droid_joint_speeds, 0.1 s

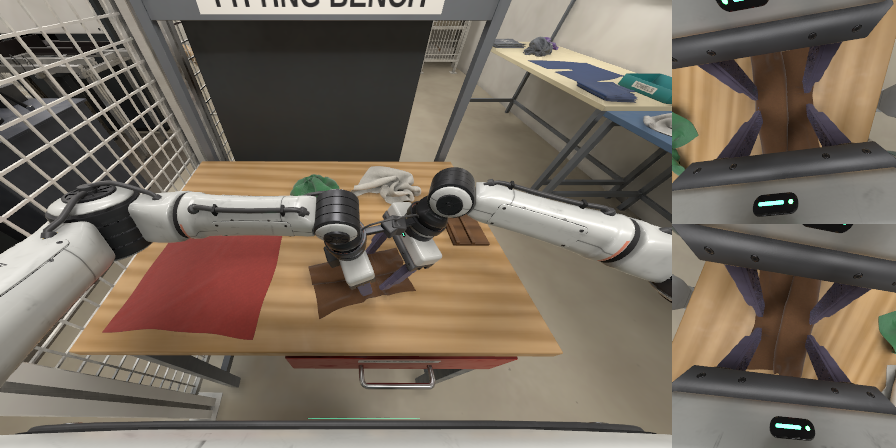R joints 67 44 -78 112 77 -76 -42, 426 -102 896, 6 29 -96, 95 28 14, 83. L joints 75 14 -90 105 63 -78 18, 412 -56 896, 20 -21 -96, -95 -28 -14, 83. Torso joints 403. Base. Head 0 49. Camera 148 0 1369, 66 0 -75, 0 -100 0

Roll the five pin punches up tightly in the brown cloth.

[0.07, -0.18, 0.01, -0.31, 0.18, -0.13, -0.08, 0.36, 0.00, 0.05, 0.08, -0.17, 0.21, 0.08, -0.28, 0.35, 0.001, 0.000, 0.000, 0.00, 0.00, 0.00]
